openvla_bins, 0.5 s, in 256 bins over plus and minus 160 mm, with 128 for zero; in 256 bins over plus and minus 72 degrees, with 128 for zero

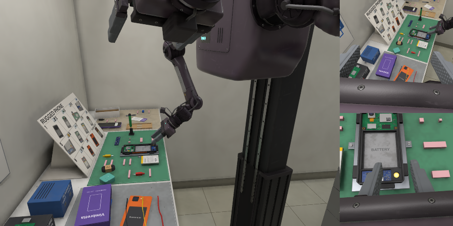R -83 134 1135, -74 63 24, -10 -45 89, 42. L -34 -125 364, -44 16 88, 89 -3 45, 110. Base. Camera 562, 0 -94 -34

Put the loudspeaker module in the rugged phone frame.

128 108 121 128 128 128 97 128 128 128 128 128 128 255 128 128 128
